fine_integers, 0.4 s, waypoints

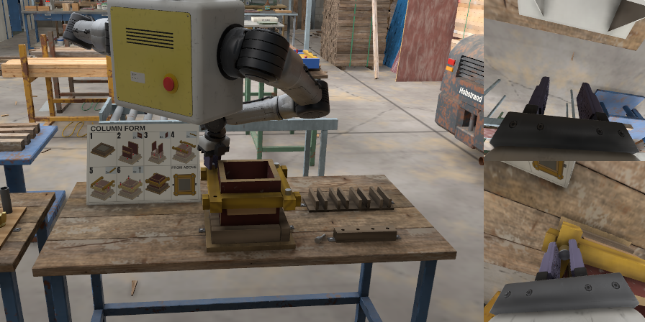R 314 148 200, 7 20 -98, 95 -31 0, 18. L 449 560 288, 1 0 -100, -67 74 0, 49. Camera -930 -883 826, 76 55 -36, 59 -81 2
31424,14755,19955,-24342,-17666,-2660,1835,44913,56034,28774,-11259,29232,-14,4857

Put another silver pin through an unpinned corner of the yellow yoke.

31446,14755,19595,-24343,-17666,-2677,3435,44919,56036,28776,-11259,29232,-17,4857
